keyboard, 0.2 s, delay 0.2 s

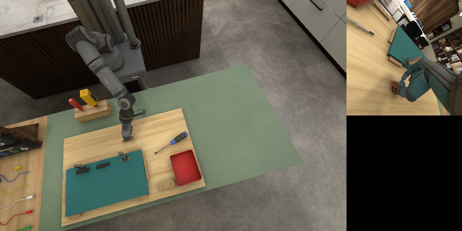R -301 852 288, -15 99 3, -19 0 -98, 0, tips 14 29 91, 15 46 92, 6 37 57. Base. Camera 1774, -7 90 42, 100 8 0

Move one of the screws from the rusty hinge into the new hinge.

> d1 r5 s39 q4
